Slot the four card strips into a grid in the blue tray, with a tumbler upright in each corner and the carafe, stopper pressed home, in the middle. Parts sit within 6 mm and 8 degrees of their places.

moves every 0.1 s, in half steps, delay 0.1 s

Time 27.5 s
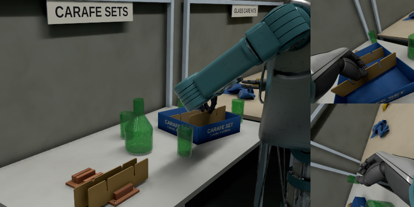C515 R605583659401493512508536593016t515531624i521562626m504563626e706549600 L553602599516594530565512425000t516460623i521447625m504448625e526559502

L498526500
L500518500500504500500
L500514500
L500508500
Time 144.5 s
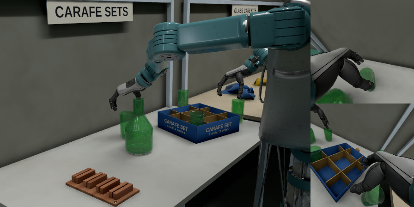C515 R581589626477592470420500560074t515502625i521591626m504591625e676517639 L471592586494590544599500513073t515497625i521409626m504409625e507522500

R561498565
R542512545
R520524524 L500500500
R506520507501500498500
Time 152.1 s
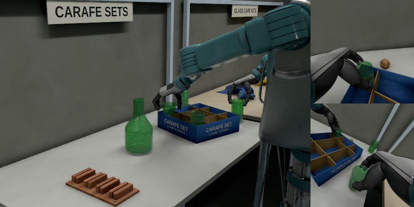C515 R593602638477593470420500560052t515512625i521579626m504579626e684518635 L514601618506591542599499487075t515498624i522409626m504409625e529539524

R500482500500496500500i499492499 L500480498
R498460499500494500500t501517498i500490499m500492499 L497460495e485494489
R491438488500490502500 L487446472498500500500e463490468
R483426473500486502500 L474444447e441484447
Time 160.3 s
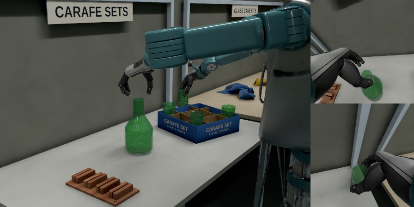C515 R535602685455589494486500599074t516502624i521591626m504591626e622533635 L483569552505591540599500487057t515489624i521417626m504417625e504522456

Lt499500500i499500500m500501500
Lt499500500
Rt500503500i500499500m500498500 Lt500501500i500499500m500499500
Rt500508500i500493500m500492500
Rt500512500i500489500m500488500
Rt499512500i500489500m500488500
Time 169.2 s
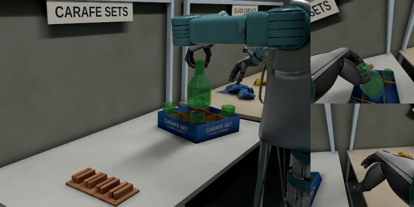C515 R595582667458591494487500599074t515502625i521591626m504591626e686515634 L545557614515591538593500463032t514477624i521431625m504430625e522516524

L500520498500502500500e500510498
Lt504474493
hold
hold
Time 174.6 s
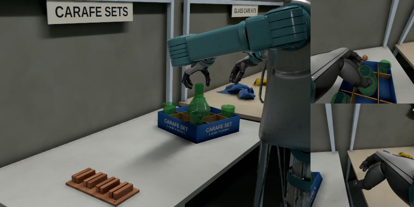C515 R592583666459591494486500599043t515517624i521576626m504576626e682516636 L544574613535582545591482462056t515489624i521417626m504418625e518532515

R411512481501494496500 L483484498516498465500
R400512477501494496500 L479486499516498465500
R397514476501492496500e395516524 L477490499514498466500
R395514475503492495500 L475492498514498466500
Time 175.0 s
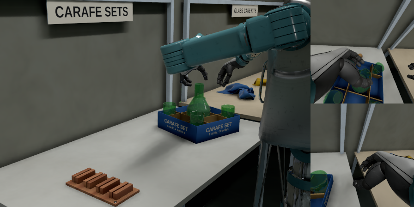C515 R573586661462592492481500598043t515517624i521576626m504576626e663520642 L541570613553564555584464460056t515489624i521417626m504418625e514535507

R395514476503492495500 L473492498517498467500
R397516476501492496500 L471494499517498467500
R397514476501492496500 L471494499516498465500
R397514476503492495500e393510485 L473494498516498465500
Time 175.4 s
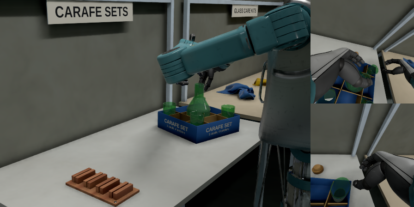C515 R551589656466594491475500597043t515517624i521576626m504576626e641524642 L536568613566543562574449456056t515489624i521417626m504418625e513540500

R395514475503492495500 L473494500517498467500
R395512476503492495500 L471494501515498468500
R397516476501492496500 L473494500514498466500
R399520476501492496500 L475494500516498465500
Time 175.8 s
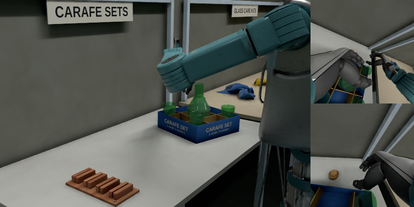C515 R531591651470595491470500595043t515517624i521576626m504576626e623525638 L531566613572521566562439451056t515489624i521417626m504418625e513544497

R404528476501492496500 L475496500517498467500
R423548482503492495500 L478496501515498468500
R450568490503492495500 L484496502513498470500
R476564496 L495498503511500477500
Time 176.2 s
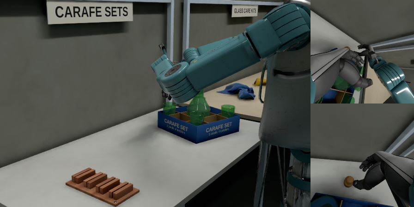C515 R510600646475596490464500593043t515517624i521576626m504576626e600533621 L525564614573492568545431444056t515489624i521417626m504418625e518553496

R494548499502496500500 L503500503508500484500e514514505
R500526502
hold
Li500502500
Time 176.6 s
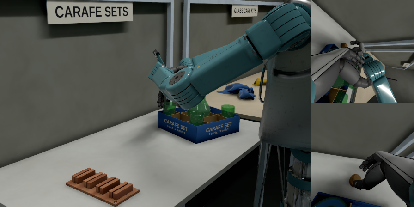C515 R508608645476597489461501592043t515517624i521576626m504576626e598536616 L525564614571482567538429441057t515489624i521416625m504418625e520555496

hold
R503506503 L498496500
R503520503 L487496489i501503500
R503538503504500499500 L469494475
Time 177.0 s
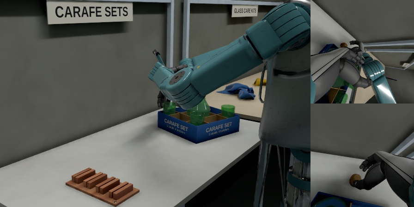C515 R508609645476596489461501592043t515517624i521576626m504576626e597537616 L525563613572481567537429440057t515489624i520416625m504418625e520555496

R503546503506500501500 L451490459i502503500
R502544500 L439488451
R500524502 L453496458i501499500
L466498471i500498500
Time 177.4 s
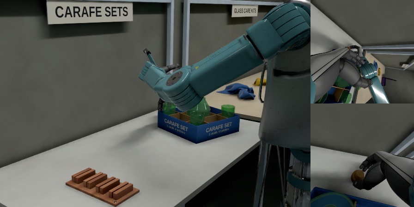C515 R509617645476597491462499592043t515517624i521576626m504576626e595542610 L514561604571481568538429440055t515489624i522419625m504418625e517554489

L484500485
R499500502500500500500
hold
R500500498
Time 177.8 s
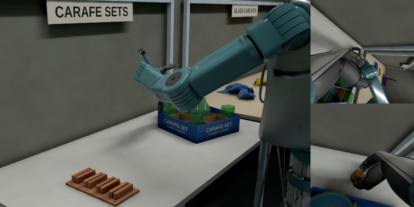C515 R509617646476597491461499592043t515517624i521576626m504576626e594542609 L512561602571482567538429440056t515489624i522418625m504418625e516554488

hold
hold
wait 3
L500502500
hold
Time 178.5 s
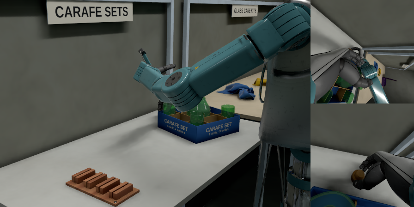C515 R509617646476597491462499592043t515517624i521576626m504576626e595542610 L512561603571482567538429440056t515489624i522418625m504418625e517554488

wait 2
Rt500506500i500494500m500494500
Rt500511500i500488500m500488500
Rt500512500i500488500m500488500
Rt500509500i500493500m500494500
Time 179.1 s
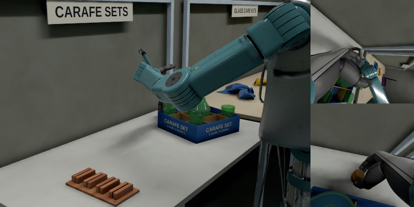C515 R509617646476597491462499592034t515522624i521571626m504571626e595542610 L512561603571482567538429440056t515489624i522418625m504418625e517554488

Rt500501499i500498499m500498498
Rt500506498i500497498m500496498
R500496502497502503500t500507498i500496498m500496498 L506500509
R500484502491504506500t500511498i500494499m500494499 L521502519
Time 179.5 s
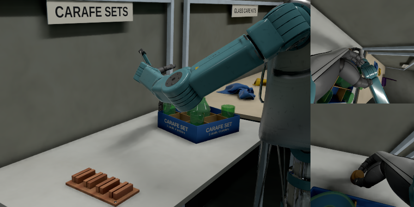C515 R509617646476597491462499592028t516524625i521565625m504568626e595542610 L512561602571482567538429440056t515489624i522418625m504418625e517554488

R505472503484506512500t500512498i500494499m500494498e530478548 L537504534
R510462500478508520500t500512497i500493498m500493498e546474563 L551506547
R519456495475510523500t501513497 L551506547
R526454489473510523500 L542504535
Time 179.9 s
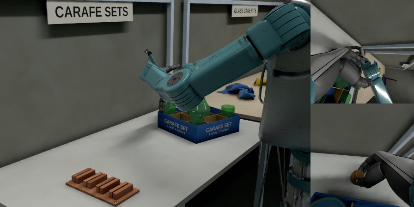C515 R510610645465592481466507594026t515525624i521564625m504568626e604537622 L521562611572481567538429440056t515489624i522419625m504418625e519555495

R531458482471510524500 L526504520
R533460484471510524500 L510502508
R531460484471510524500
R531460482471510524500
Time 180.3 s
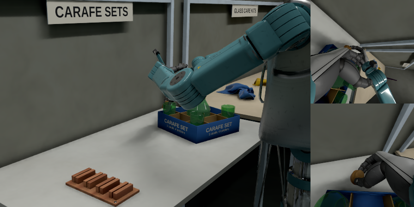C515 R515602642450580468471519594026t515525624i521564625m504568626e616536631 L525563614571482567538429440056t515489624i521418625m504418625e520555497

R533462482471510524500
R533462482473510523500
R531462482473510523500e562502516
R531462482471510524500e559502512
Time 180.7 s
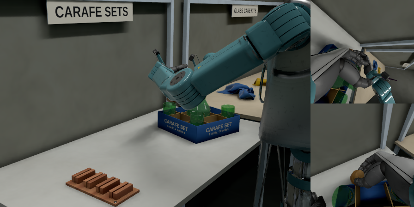C515 R521593638435563457473534590026t515525624i521564625m504568626e630537636 L525563614571482567538429440056t515489624i521418625m504418625e520555497

R531462482471510524500e560506508
R531462482471510524500e559510504
R531462482471510526500e556512501
R530464480473512525500
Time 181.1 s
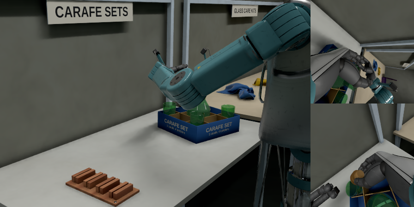C515 R528582634421537452473550583026t515525624i521564625m504568626e645539638 L525563614571482567538429440056t515489624i521418625m504418625e520555497

R530464480473512523500
R530462480471510524500t501514496m500492497
R530462478471510526500e552538477
R530464478471510526500e550552467
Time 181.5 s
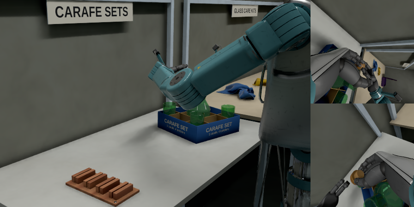C515 R534574630413516453470560575026t515525624i521564625m504568626e654542637 L525563614571482567538429440056t515489624i521418625m504418625e520555497

R528464481473510523500e546552462
R526464481475510523500e540548461
R518472483478508520500e528544462
R507486488483506515500e511540468
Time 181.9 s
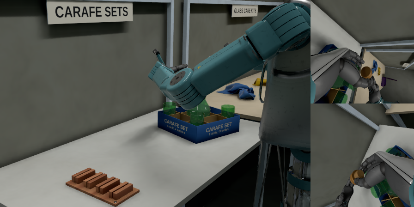C515 R540565625409489460464569563026t515525624i521564625m503568626e665555627 L525563614571482567538429440056t515489624i521418625m504418625e520555497

R498494492490504509500
R497498497
hold
hold
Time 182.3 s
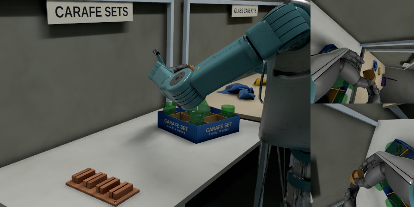C515 R540563624409482463462571560026t515525624i521564625m503568626e665559625 L525563614571482567538429440056t515489624i521418625m504418625e520555497

hold
L506496507497502505500
L513492511494506510500
L523492517493506512500
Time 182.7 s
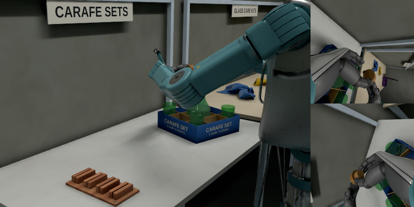C515 R540563624409482463462571560026t515525624i521564625m503568626e665559625 L527562616573485566539430441056t515489624i521418625m504418625e519553498

L530496521494504510500e493476520
L532498521497502505500
L529500516499502502500
L519502510
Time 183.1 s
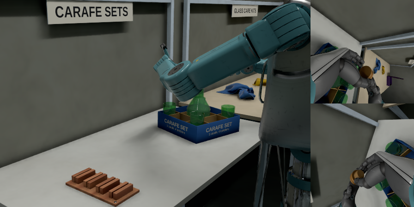C515 R540563624409482463462571560026t515525624i521564625m503568626e665558625 L532562619575491565541430442056t515489624i521418625m504418625e519550501

hold
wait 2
Lt500494500i500506500m500506500
Lt500489500i500511500m500511500
Lt500488500i500512500m500512500
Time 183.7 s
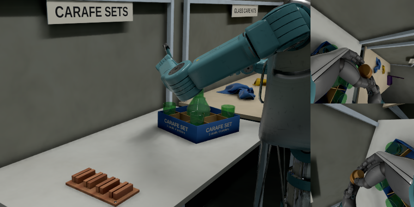C515 R540563624409482463462571560026t515525624i521564625m503568626e665558625 L534562620576491565541430442055t515488624i521418625m504419625e519550502

Lt500489500i500511500m500507500
Lt500502500i500505500m500500499
Lt500495499i499503499m500503499
Lt501483496i499510497m500506498
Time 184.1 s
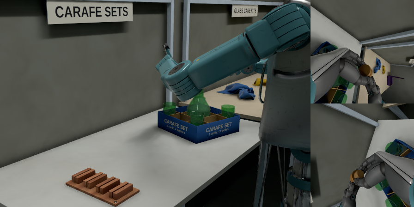C515 R540563624409482463462571560026t515525624i521564625m503567626e665558625 L533562620575491565542430442040t515482625i522429626m504426625e519550502

Lt503471492i499517495m501510497
Lt503470491i499518495m501510497
Lt503469491i499520494m500510498
Lt503470491
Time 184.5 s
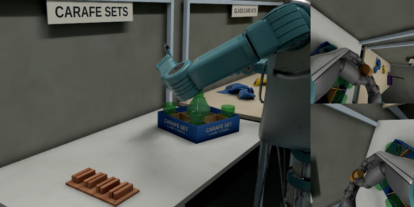C515 R540563624409482463462571560026t515525624i521564625m503567626e665558625 L534562620576491565542430442036t515479624i521429625m504429624e519550502

Rt500514497i499493499m501492497
hold
Rt500507499i500497500m501496499
Rt500500499i500500499m499500500
Rt500499500i500501499m500501500
Rt500498500i500502499m500502500
Rt500498500i500502500m500503500
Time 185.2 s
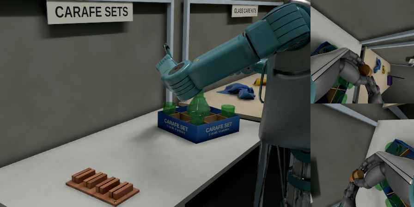C515 R540563624409482463462571560028t515523624i521565625m503567625e665558625 L533562620576491565542430442035t515479624i521430625m504429625e519550502

Rt500497500i500503500m500504500
Rt500494500i500509500m500510500
Rt500496500m501511500
Rm501511500
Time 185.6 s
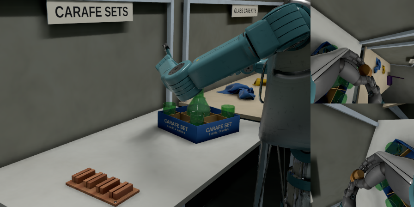C515 R540563624409482463462571560034t515520624i521569625m503570625e665558625 L533562620575491565542430442035t515479624i521429625m504429625e519550502

Rm501505500
R509502504i500501500m500499500 L498498499499500504500
R524504515m500497500e526494496 L493496496497502511500
R545508524e546488493 L486494493494504518500
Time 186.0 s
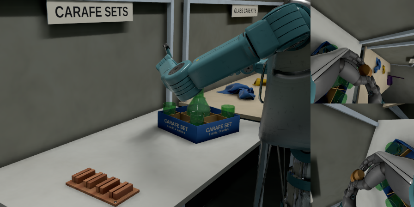C515 R542563625409482463462571560044t515518624i521575625m504579625e667558625 L533562620576493565543430442035t515479624i521429625m503429625e518549502

R565516531e564478492 L484494492490506527500
R580522534e573462496 L485494491489508532500
R586530532 L490492492488508534500
R588536530 L496492493488508536500
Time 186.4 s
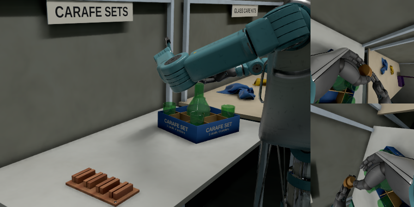C515 R554566631409482463462571560044t515517624i521576625m504577625e678553624 L531562618578510562552435445035t515479624i521429625m503429625e515543502

R587540528 L504492493488508536500
R587540526 L513492495488508536500
R587540526 L520494497488508536500
R585536526 L524494498488508536500
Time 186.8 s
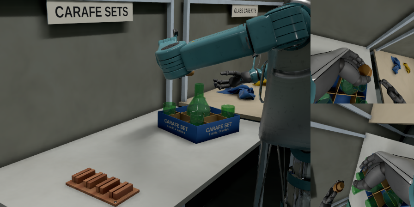C515 R572574637409482463462571560044t515517624i521576625m504577625e690539625 L531561616575536555565445447035t515479624i521429625m503429625e512534503

R580534525 L526494498488508536500
R566530519e513470501 L526492498488508536500
R547522513 L528494497488508534500
R527514508 L528494497488508534500
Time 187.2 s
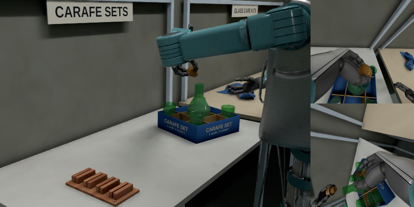C515 R590582642409482463462571559044t515517624i521576625m504577625e695528626 L537561616564562546575461447035t515479624i521429625m503429625e512525509

R511506503 L526494498488508536500
L528496497488508536500e514458532
L526500498488508534500
L522502499488508534500
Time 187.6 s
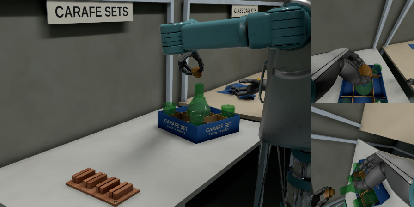C515 R593583643409482463462571560044t515517624i521576625m504577625e695528626 L541561615550578537580475446035t515479624i521429625m503429625e514519513

L518508500488508536500
L515512501488508536500
L511514501488508534500
L507514502490506527500
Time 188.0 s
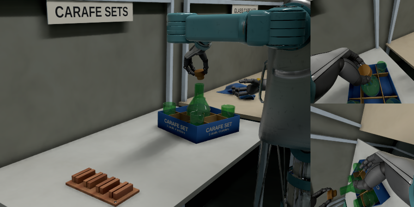C515 R593583643409482463462571559044t515517624i521576625m504577625e695528626 L545563614527593526581493442035t515479624i521429625m503429625e520512522

L504510501493504520500
L502506500497502511500
L502504500499502504500
hold
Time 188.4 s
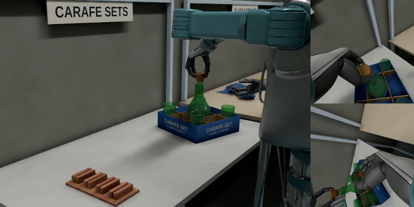C515 R593583643409482463462571559044t515517624i521576625m504577625e695528626 L545565614516596521580500440035t515479624i521429625m503429625e522511525

L500500500
hold
L500500500499500502500
L498504499493500506500
L498508499493500506500e508508508
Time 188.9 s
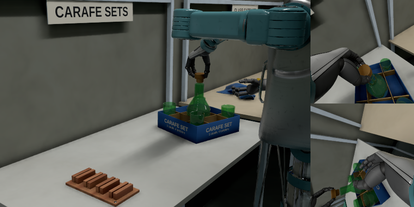C515 R593583643409482463462571560044t515517624i521576625m504577625e695528626 L545565614514597520580501439035t515479624i521429625m503429625e523511525

L500512498e503520503
L500516498e500524500
L500516498e500524498
L500516500e502524500
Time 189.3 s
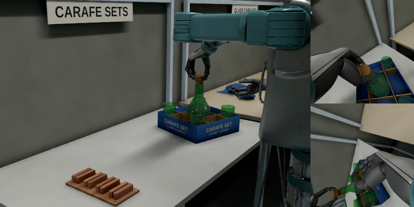C515 R593583643409482463462571559044t515517624i521576625m504577625e695528626 L545568614513598518580501439035t515479624i521429625m503429625e523516526

L500516500e502524500
L500516500e502520500
L500516498
L501514498
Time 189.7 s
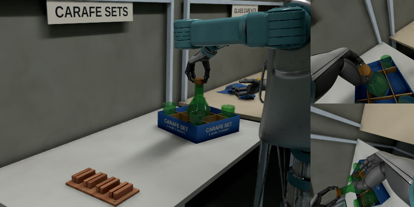C515 R593583643409482463462571559044t515517624i521576625m504577625e695528626 L545571614513598518580501440035t515479624i521429625m503429625e523519525

hold
hold
L500504500
L498500500
L500498500
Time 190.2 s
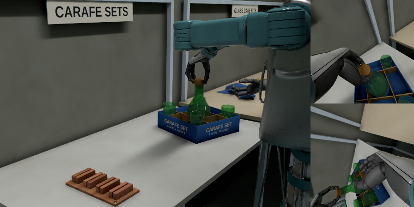C515 R593583643409482463462571560044t515517624i521576625m504577625e695528626 L545571614513598518580501439035t515479624i521429625m503429625e523520525

L500496500
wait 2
L500500500
L500502500
hold
Lt501470491m501510496
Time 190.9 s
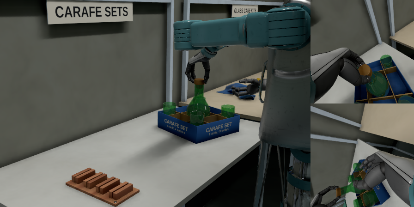C515 R593583643409482463462571560044t515517624i521576625m504577625e695528626 L545571614513598518580501440037t515480624i521429626m504429625e523520525

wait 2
Lt501485497i500510498m500505499
Lt501500500i500500501m500500501
Lt500501500i500499500m500499500
Lt500501500i500498500m500498500
Lt500501500m500498500
Lt500502500i500497500m500497500
Lt500508500i500492500m500492500
Lt500509500i500491500m500490500
